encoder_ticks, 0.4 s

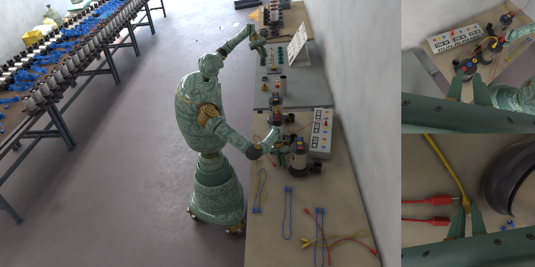R joints 64 37 -87 97 84 -116 50, 463 -256 23, 11 -39 -91, 77 -55 32, 12. L joints 95 77 -50 102 153 -106 10, 449 339 478, 37 -59 -72, -84 -54 1, 19. Torso joints 335. Base. Camera 232 -1660 1428, -13 78 -61, 99 3 -17
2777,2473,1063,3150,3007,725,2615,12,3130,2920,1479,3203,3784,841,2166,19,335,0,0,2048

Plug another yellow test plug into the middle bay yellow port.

2798,2518,1061,3236,3045,686,2628,0,3131,2920,1479,3204,3785,841,2167,19,335,0,0,2048
